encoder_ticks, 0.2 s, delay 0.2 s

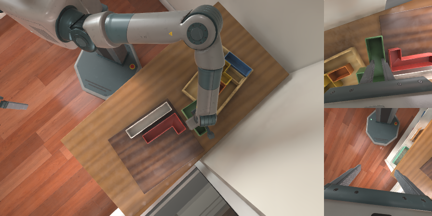R joints 96 18 -74 119 -76 103 -76, 442 -13 295, 0 0 -100, 0 100 0, 128. L joints 28 122 -78 100 -60 45 26, 185 772 117, 0 0 -100, 84 -54 0, 27. Torso joints 688. Base. Camera 282 621 1128, -8 -2 -100, -40 92 1
3135,2250,1208,3401,1179,3219,1178,128,2370,3438,1161,3190,1361,2561,2348,27,688,0,0,2048

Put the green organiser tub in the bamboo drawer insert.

3135,2250,1208,3401,1178,3218,1178,128,2334,3490,1070,3213,1468,2474,2607,30,688,0,0,2048
